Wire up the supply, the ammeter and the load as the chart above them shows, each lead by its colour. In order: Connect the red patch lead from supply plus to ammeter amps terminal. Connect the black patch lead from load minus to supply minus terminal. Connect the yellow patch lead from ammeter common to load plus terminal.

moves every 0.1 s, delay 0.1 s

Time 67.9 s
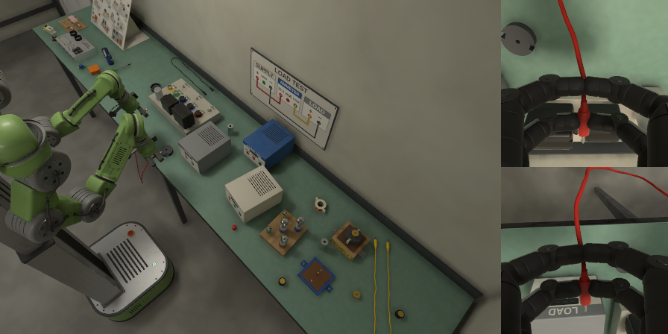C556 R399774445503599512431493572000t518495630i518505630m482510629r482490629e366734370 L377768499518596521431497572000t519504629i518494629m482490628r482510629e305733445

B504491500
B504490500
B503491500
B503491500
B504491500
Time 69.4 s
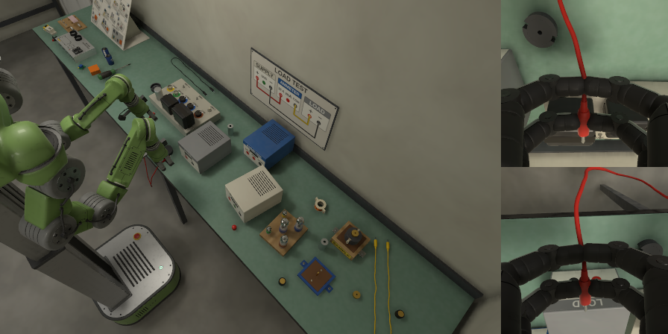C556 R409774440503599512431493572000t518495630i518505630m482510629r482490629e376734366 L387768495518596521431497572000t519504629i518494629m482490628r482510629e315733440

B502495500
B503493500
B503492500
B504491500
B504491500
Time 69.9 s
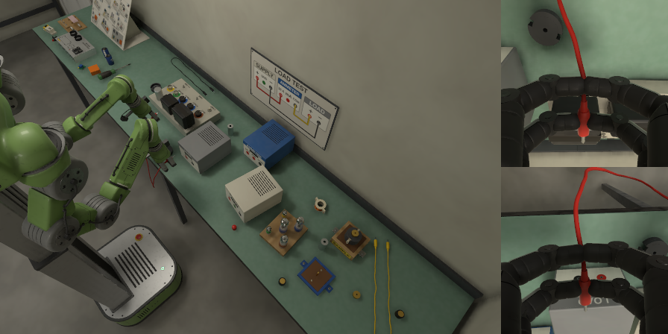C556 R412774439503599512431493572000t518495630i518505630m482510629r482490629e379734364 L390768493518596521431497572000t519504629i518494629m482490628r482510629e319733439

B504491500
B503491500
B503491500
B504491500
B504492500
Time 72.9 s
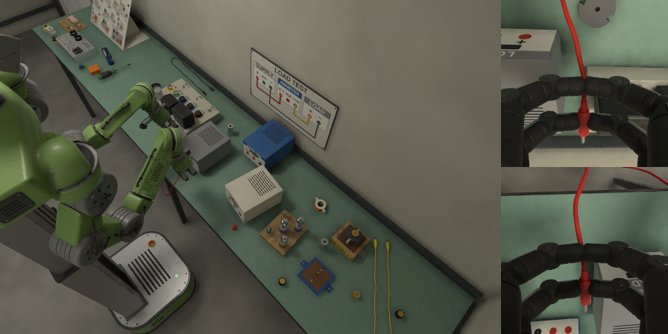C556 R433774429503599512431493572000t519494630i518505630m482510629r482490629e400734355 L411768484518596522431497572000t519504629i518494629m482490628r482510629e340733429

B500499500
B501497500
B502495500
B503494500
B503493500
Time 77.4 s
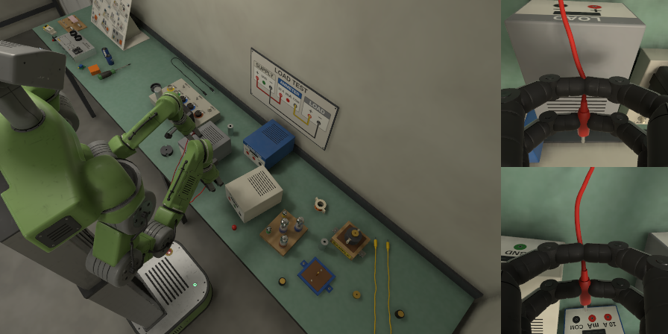C556 R461774417503599512431493572000t519494630i518505630m482510629r482490629e427734342 L438768471518596521431497572000t519504629i518494629m482490628r482510629e367733417

B504491500
B504490500
B504491500
B504491500
B503492500
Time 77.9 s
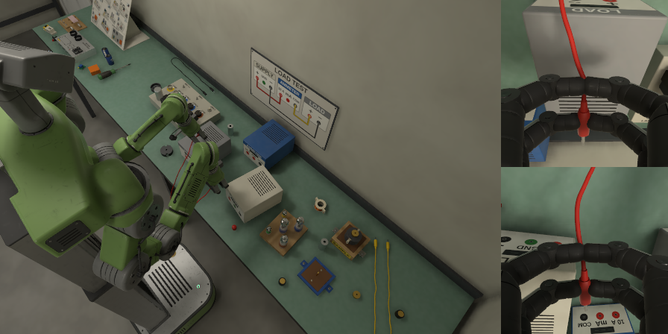C556 R466774415503599512431493572000t519494630i518505630m482510629r482490629e432734340 L444768469518596521431497572000t519504629i518494629m482490628r482510629e372733415

B503492500
B502493500
B502495500
B502497500
B501498500
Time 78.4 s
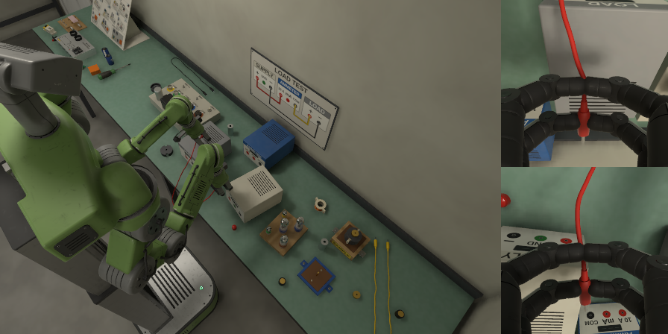C556 R470774413503599512431493572000t519494630i518505630m482510629r482490629e436734338 L447768467518596522431497572000t519504629i518494629m482490628r482510629e376733413

hold
B501497500
B503493500
B504489500
B505488500
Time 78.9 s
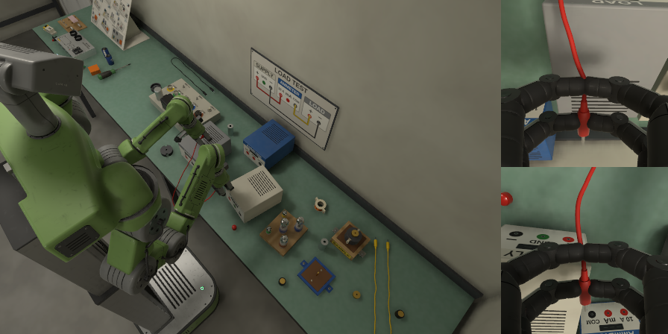C556 R471774412503599512431494572000t519494630i518505630m482510629r482490629e438734338 L448768467518596521431497572000t519504629i518494629m482490628r482510629e378733412

B506487499
Lt500478480 B505488499
B503491500
B502496501
hold
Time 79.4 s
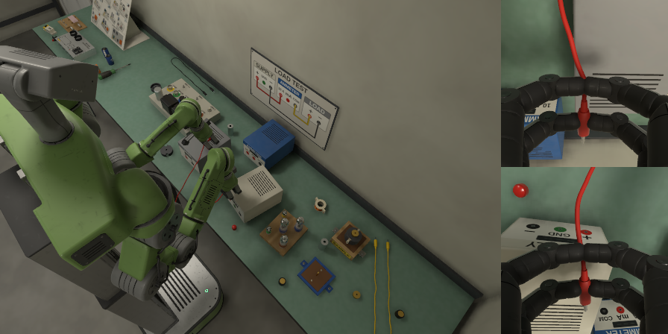C556 R478774409502599512431493572000t519494630i518505630m482510629r482490629e444734335 L456768463518596522431496573000t519504629i518494629m482490628r482510629e384733409

hold
hold
hold
hold
hold
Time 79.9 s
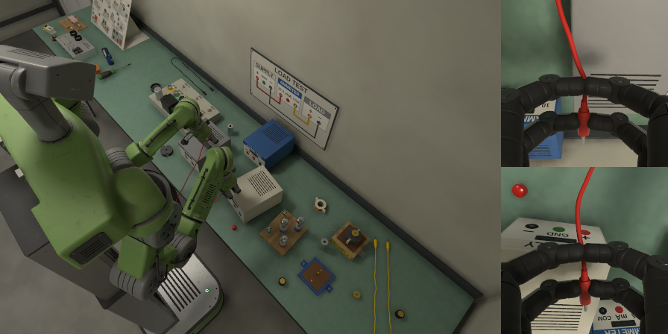C556 R477774409503599512431493572000t519494630i518505630m482510629r482490629e444734335 L455768464518596521431497572000t519504629i518494629m482490628r482510629e384733409

hold
hold
hold
hold
hold
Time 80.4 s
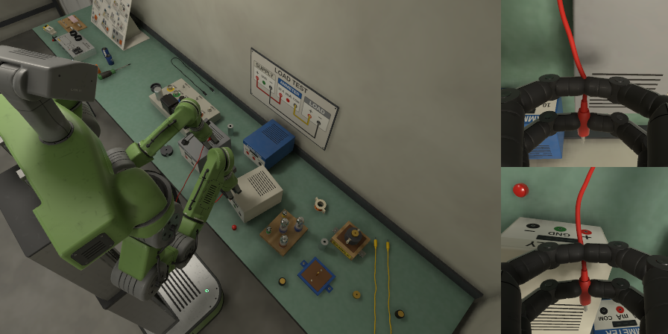C556 R478774409503599512431493572000t519494630i518505630m482510629r482490629e444734335 L455768464518596521431497572000t519504629i518494629m482490628r482510629e384733409

hold
hold
hold
hold
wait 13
R489504496498502503500 L510510497499500499500
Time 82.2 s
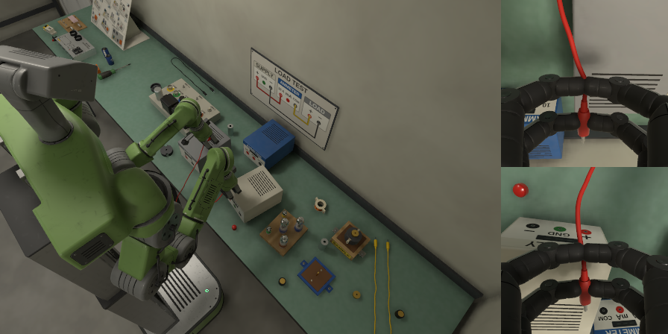C556 R478774409503599512431493572000t519494630i518505630m482510629r482490629e444734335 L455768464518596521431497572000t519504629i518494629m482490628r482510629e384733409

R479509493496505507500 L521520494498501498500
R472512488497507510500 L531520492496501497500
R468514484500508512500 L538514490495501497500
R473524484503507511500 L537509490493501502500
R482534487505506509500 L532506491491501508500
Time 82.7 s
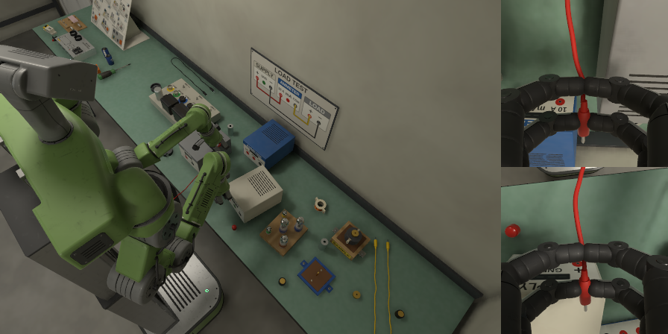C556 R466779404491599509440487579000t519494630i518505630m482510629r482490629e442733330 L468776461521596516432503573000t519504629i518494629m482490628r482510629e391734412

R491540493506505505500 L525508494490501511500
R497540498506503500500 L519513496490501512500
R502533503505502498500 L512523498492501510500
R505523507505501498500 L507533499494500507500
R503512504 L503538501497500503500
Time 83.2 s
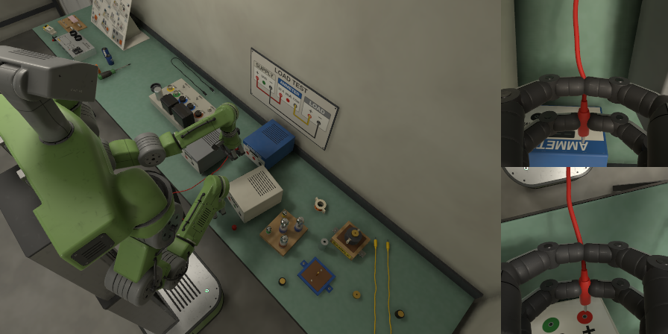C556 R462799402485597519447476581000t519494630i518505630m482510629r482490629e438739321 L481783458502600499433502574000t519504629i518494629m482490628r482510629e411726422

R501503501 L502536504499500500500
R499500499 L503530506500499498500
L503523508499499498500
L501512506
hold
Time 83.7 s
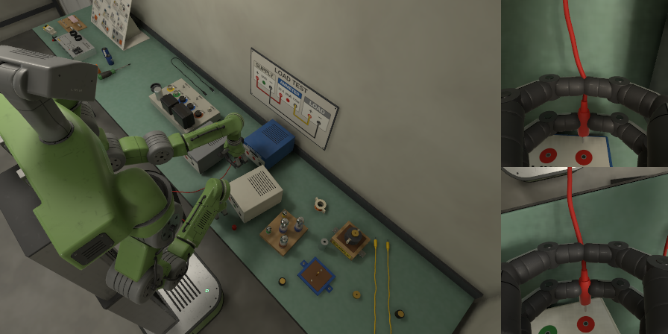C556 R463802403486597522447474581000t519494630i518505630m482510629r482490629e438740321 L483801460499600494432504573000t519504629i518494629m482490628r482510629e416729426

L499499500501500499500
L499499499
hold
hold
hold
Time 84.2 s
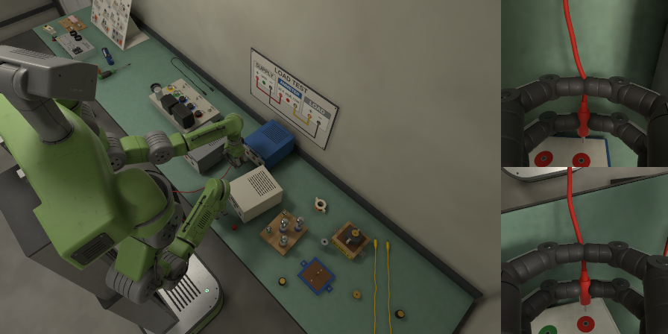C556 R463802403486597522447474581000t519494630i518505630m482510629r482490629e438740321 L483802461500600494432504573000t519504629i518494629m482490628r482510629e416729426

R499500500
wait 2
Li500533469
hold
R499499500
hold
L500499500
L502498501
L503497502
L503496503500499500500
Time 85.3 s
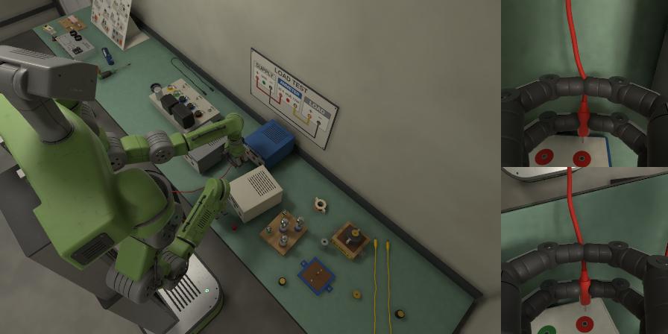C556 R463802404486597521447474581000t519494630i518505630m482510629r482490629e438740321 L484802461500600494432504573000t519504629i518494629m482490628r482510629e417729427

L503496503
L503497503
L503499503
L503500503
L503500503
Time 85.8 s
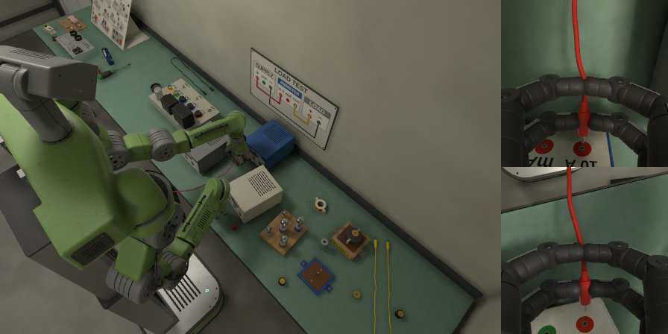C556 R463802404486597521447474581000t519494630i518505630m482510629r482490629e438740321 L486801463500600494431504573000t519504629i518494629m482490628r482510629e419727428

L503501503
L503501503
L502502502
L503501503
L503499503
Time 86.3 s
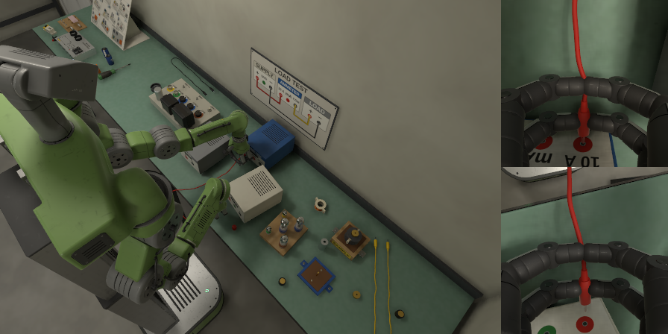C556 R463802404486597521447474581000t519494630i518505630m482510629r482490629e438740321 L488802465500600494431504573000t519504629i518494629m482490628r482510629e422726430

L503499503
L503499503
L503499504
L504498504
L504497504
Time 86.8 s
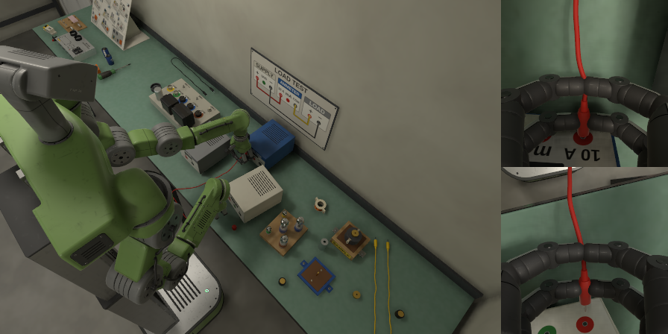C556 R463802404486597522447474581000t519494630i518505630m482510629r482490629e438740321 L490802466500600494431504573000t519504629i518494629m482490628r482510629e424724432

L505497504
L505496505
L506496505
L507495506
L507494506
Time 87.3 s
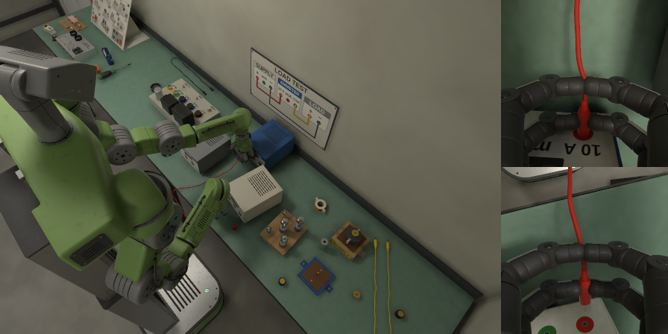C556 R463802404486597522447474581000t519494630i518505630m482510629r482490629e438740321 L491802467499600494432504573000t519504629i518494629m482490629r482510629e426723433

Lm500532472
hold
hold
L502497502
L498499498
L497499498
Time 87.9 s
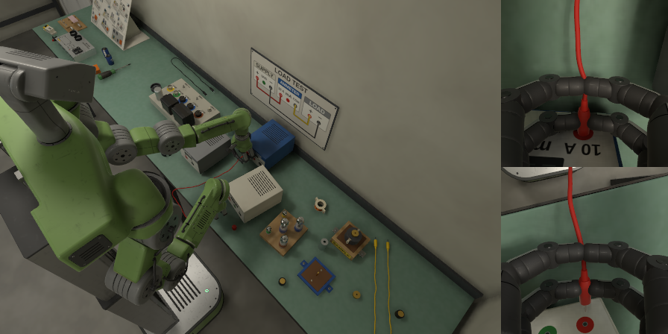C556 R463802403486597522447474581000t519494630i518505630m482510629r482490629e438740321 L491802467500600495431504573000t519504629i518494629m482490629r482510629e426723433

L497499498
hold
hold
hold
hold
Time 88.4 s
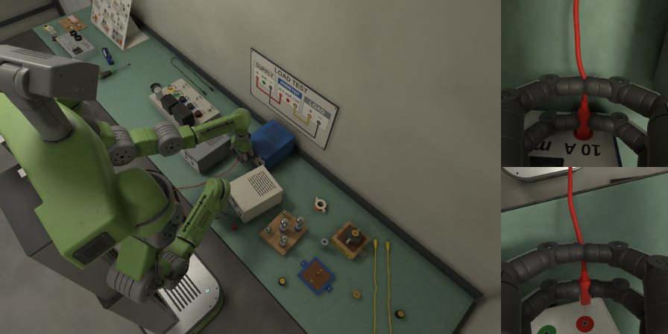C556 R463802404486597521447474581000t519494630i518505630m482510629r482490629e438740321 L491802467500600495431504573000t519504629i518494629m482490629r482510629e425724432

hold
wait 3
R501499500
R503498501
R504497502
R503497502
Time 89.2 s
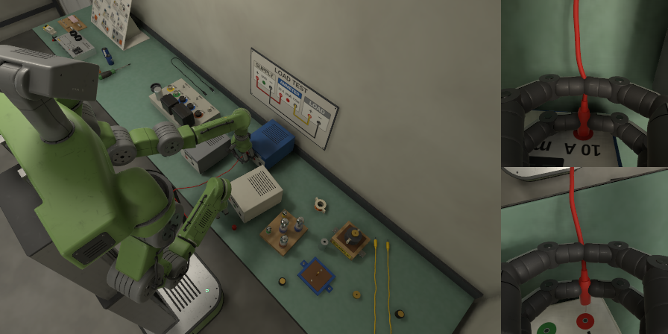C556 R464802404485597521447474581000t519494630i518505630m482510629r482490629e438740321 L491802467500600494431504573000t519504629i518494629m482490629r482510629e425724432

R503498502
R504500502
R504500502
R503501502
R502502503
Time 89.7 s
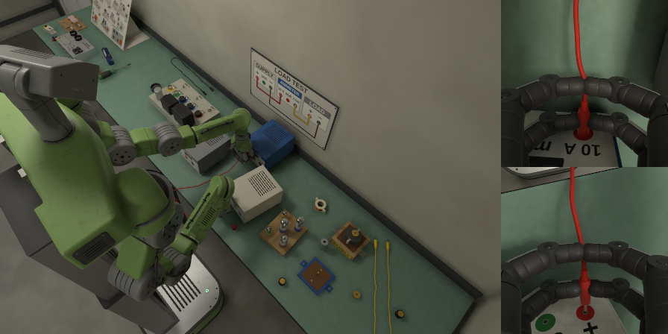C556 R467801406485597521447474581000t519494630i518505630m482510629r482490629e439741324 L491802467500600494431504573000t519504629i518494629m482490629r482510629e425724432

R502502503
R502500502
R503499502
R504499503
R504499503
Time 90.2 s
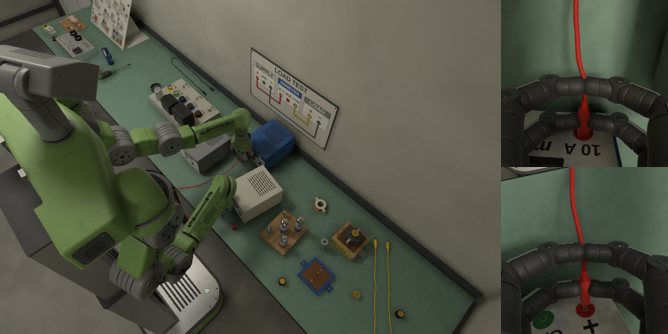C556 R468802407486597521447474581000t519494630i518505630m482510629r482490629e440741326 L491802467500600494431504573000t519504629i518494629m482490629r482510629e425724432

R504499503
R504498504 Lr500468471
R504497504
R505497505 Li500533468
R506497506
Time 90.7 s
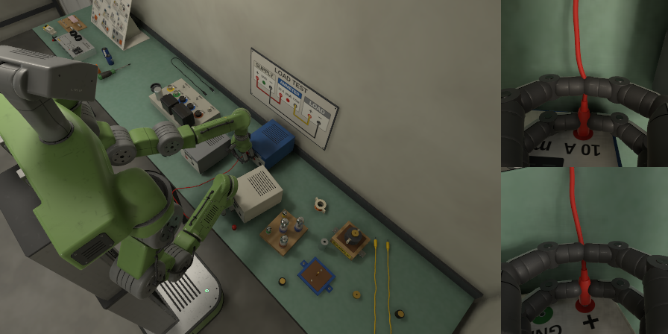C556 R470802408486597521447474581000t519494630i518505630m482510629r482490629e440741327 L491802467500600494431504573000t519504629i518494629m482490629r482510629e425724432

R507497506
R506497506
R499499500500500500500 L499499500
Lm500532471
Rm500468471r500533471
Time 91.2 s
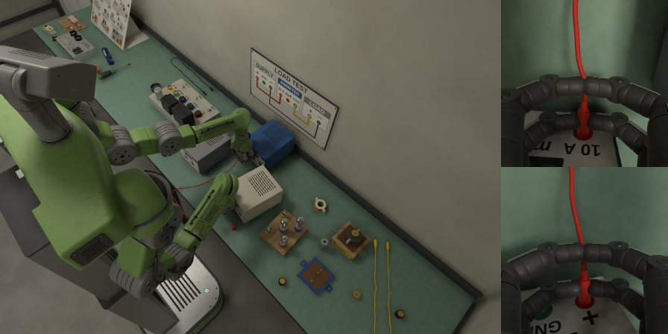C556 R470802408486597521448474581000t519494630i518505630m482510629r482490629e441741328 L490802467500600494431504573000t519504629i518494629m482490629r482510629e425723433

hold
hold
hold
R499499500501500499500
R498499500
R497499499
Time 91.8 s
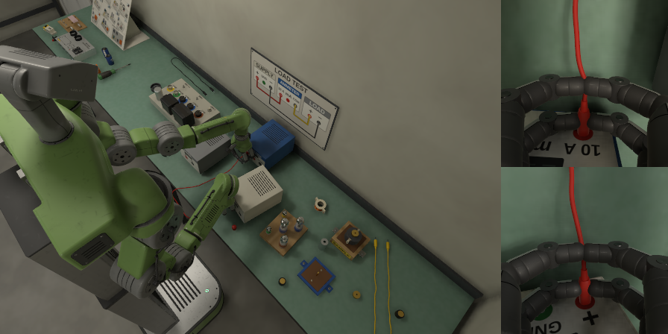C556 R470802408486597522448474581000t519494630i518505630m482510629r482490629e441741328 L491802467500600494431504573000t519504629i518494629m482490629r482510629e425723432

hold
hold
hold
R497500499t499520483i500470472m500470475r500530475 L499500499t500481485i500530475m500530477r500470477
R498500500t499509492i500484487m500482488r500518488 Lt500499505i500510500m500511501r500489501
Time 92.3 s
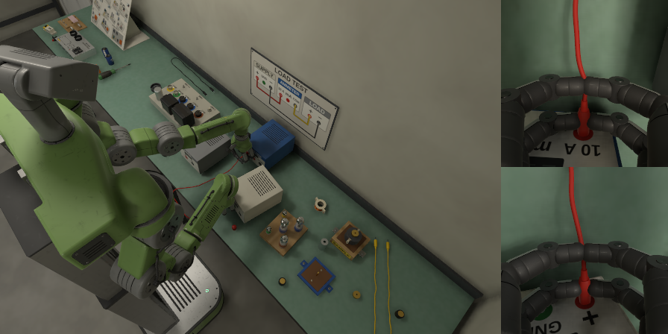C556 R470802408486597522448474581000t519494630i518505630m482510629r482490629e441741327 L491802467500600495431504573000t519504629i518494629m482490629r482510629e425724432

Rt499494499i500504498m500500499r500501499 Lt500527516i500477515m500478516r500522516
R498499499t499489500i500512500m500507501r500494501 L498500499t500539515i500463514m500465516r500535516
R499499499t500489501i500512500m500509501r500493501 L498502499t500541508i500459510m500459511r500540510
R498496499t500493502m500508502r500493502 L500495500t500519502i500476504m500479503r500521503
R495487495498502501500t500498501i500503501m500503501r500497501 L498486497501502500500t500504500i500491501m500494500r500506500
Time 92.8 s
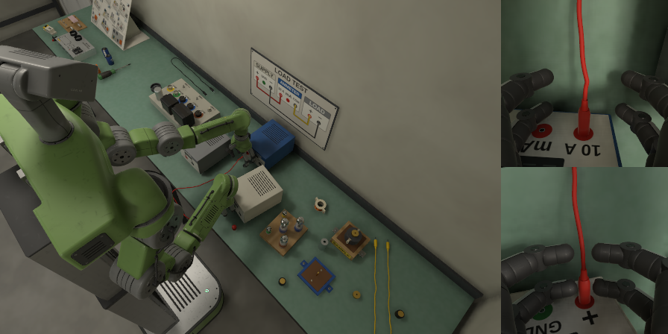C556 R470802408486597522447474581017t519483630i518516630m482516630r482484630e441741327 L491802467500600494431504573071t519546646i518458646m482455647r482545647e425724432

R493477490497503502500t500501500r500500501 L497477494503506499500t500497500
R499466489497503502500m500499500r500501500 L494472493506515495500t500499500r500498500
R507458491497502502500 L491469494509522491500m500501500
R514454494497501502500m500499500 L489470495512525488500
R520454497496502502500 L489471497515527486500
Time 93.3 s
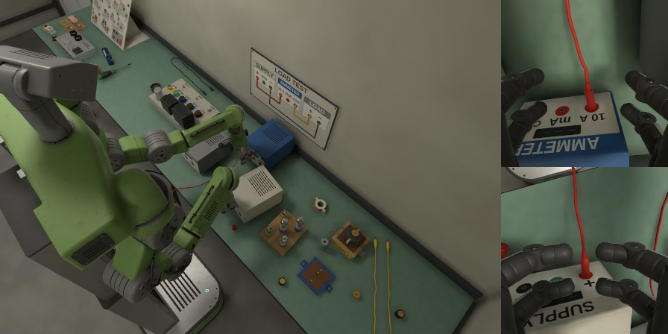C556 R471785404484597518452476584019t519483631i518517631m482518631r482482631e440736327 L488788465510599504451501587075t519546647i518454647m482453647r482546647e416727426

R525458500494509502500 L488471497516528488500
R528464500493517501500 L487470497516528491500
R530472499494525496500 L483469496514529496500
R531478498495530492500e507493509 L479470494512530502500
R532484497497533491500e506502507 L474474492510531508500
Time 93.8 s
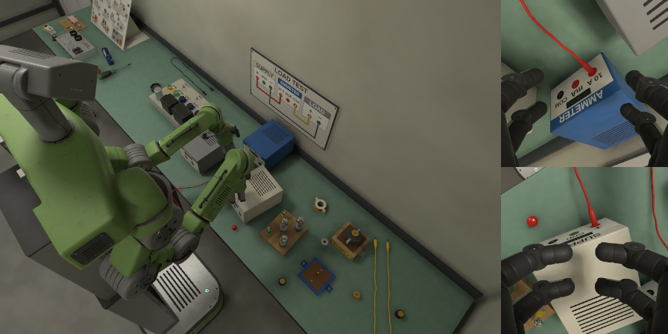C556 R486766404490599513479485597018t519483631i518517631m482517631r482482631e446725336 L481772463532593519501480598075t519546647i518454647m482454647r482546647e397735416

R533489496499534491500e505504505 L470481491508531511500
R534494493500534494500e506502505 L467490490507531511500
R535497492501534496500 L465496490506530510500
R535498491502534498500 L468500490506527508500
R533498490503533498500 L474501492505522506500
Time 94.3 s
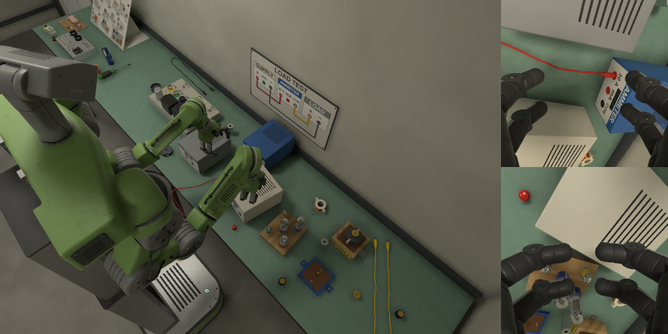C556 R505762401508599511540486591018t519483631i518517631m482517631r482482631e450726340 L465765458526595516557471577075t519546647i518454647m482454647r482546647e389735411

R527499490505528497500 L484501495503512503500
R520499490507522496500 L494500498501504501500
R511499493505512497500
R503499498502504499500
R499500500
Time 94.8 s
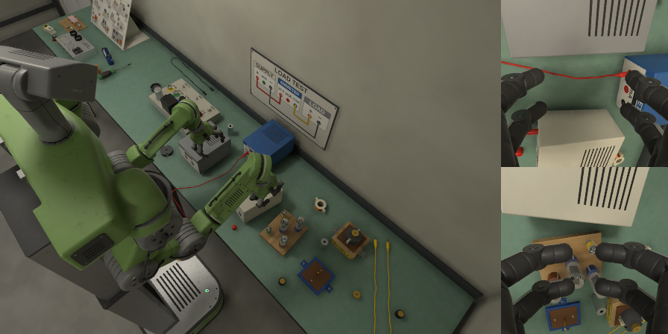C556 R517761397517597515571478567018t519483631i518517631m482517631r482482631e452726339 L459765457525595516569471566075t519546647i518454647m482454647r482546647e384736409

hold
hold
hold
B500501500
B499505500
B497511500
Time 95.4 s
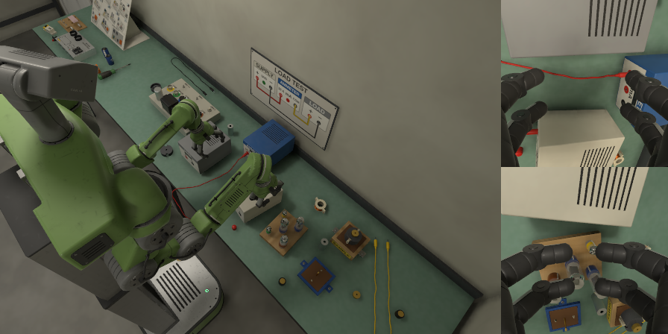C556 R517762397517597515571478567018t519483631i518517631m482517631r482482631e452726339 L459765457525595516569471566075t519546647i518454647m482454647r482546647e384736409

B496517500
R496498501500500499500 B495523500
B494529500
B493534500
R498499501 B492538500
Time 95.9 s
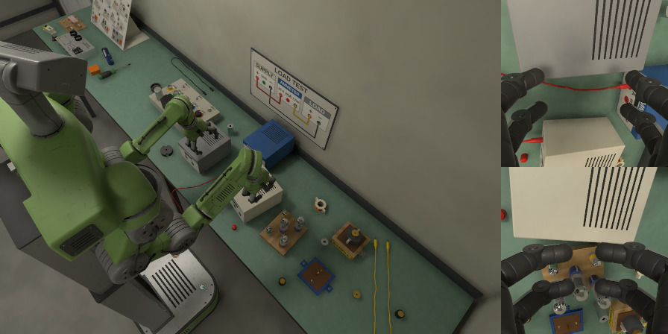C556 R508762402517597515571477567018t519483631i518517631m482517631r482482631e443726345 L451765462525595516569471566075t519546647i518454647m482454647r482546647e375736415

B491543500
B489548500
B489552500
L497499501500500500500 B488555500
B487558500
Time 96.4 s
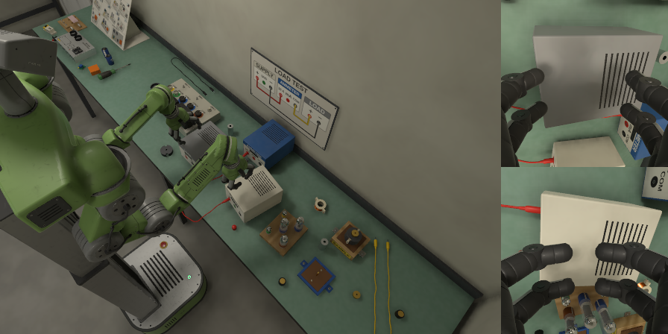C556 R488762416517597515571477567018t519483631i518517631m482517631r482482631e422726359 L431765476525596516569471566075t519546647i518454647m482454647r482546647e355736429

B486561500
B487564500
B486566500
L499500500 B486567500
B485567500
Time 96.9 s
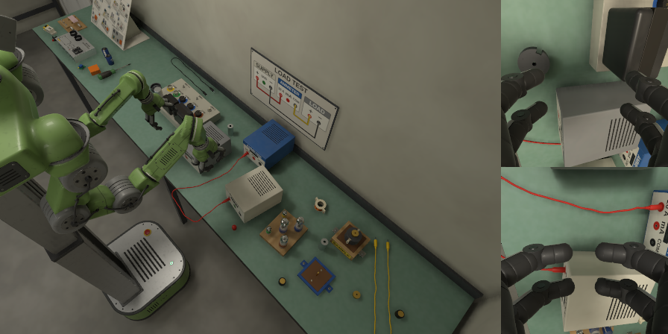C556 R459762436517597515571477567018t519483631i518517631m482517631r482482631e394726379 L402765496525596516569471566075t519546647i518454647m482454647r482546647e327736448

B485568500
B485568499
B486567499
B486565500
B486564500
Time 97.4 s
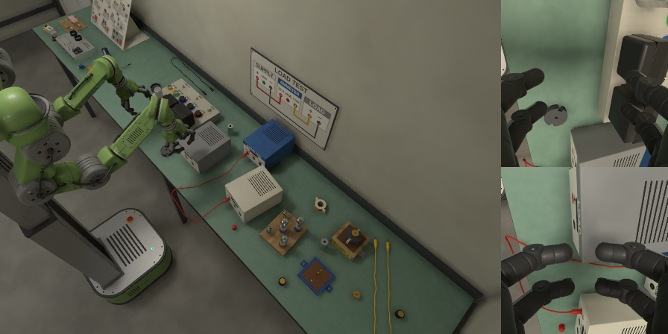C556 R428761457517597515571477567018t519483631i518517631m482517631r482482631e363726400 L371765517525596516569471566075t519546647i518454647m482454647r482546647e296736470

B487562500
B487559500
B488556500
B489553500
B489549500
